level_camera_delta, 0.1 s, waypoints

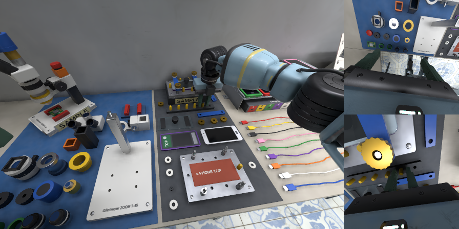R 144 388 460, -1 100 0, 99 1 14, 24. L -305 151 103, -1 100 1, 100 1 3, 110. Base. Camera 415, 0 71 71, 100 0 0

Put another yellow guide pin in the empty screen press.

R500505500500501500501 L500500500499500499500 B500500500
